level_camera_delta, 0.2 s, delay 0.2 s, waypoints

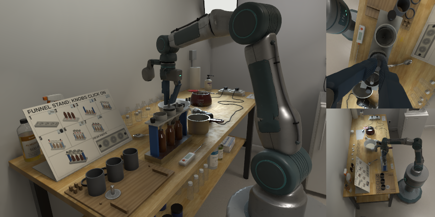R 11 253 929, -4 100 3, -83 -5 56, 10. Base. Camera 484, -1 29 96, 100 4 0

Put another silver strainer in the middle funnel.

R500505498500500500490 B500501500
